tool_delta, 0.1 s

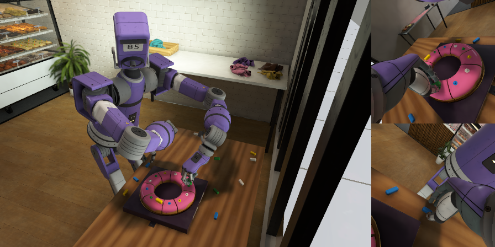R -160 810 996, 0 100 0, -92 0 39, 23, tips 15 28 124, 24 66 125, 6 66 125, -10 40 66. L 41 759 807, -4 100 0, 78 3 63, 7, tips 15 -36 124, 25 -56 125, 7 -59 125, -11 -43 56. Base. Camera 855, 2 51 86, 100 -3 0

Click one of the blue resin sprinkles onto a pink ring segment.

R500501502500500500499t500500500i500500500m500500500r500500500 L500500504500500500493t504472488i496515494m499512494r500501500
